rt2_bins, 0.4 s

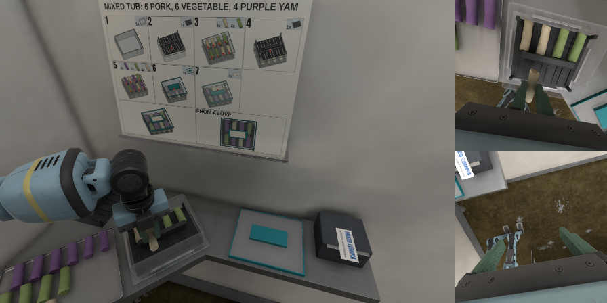R 329 -362 1023, 0 0 -100, 0 -100 0, 110. L 428 286 909, -1 0 -100, 68 -73 -1, 18. Base. Head 14 35. Camera 170 21 1388, 80 20 -57, 24 -97 0

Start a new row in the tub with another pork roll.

0 128 128 128 128 128 128 0 177 85 121 128 127 130 215 128 128 128 128 128
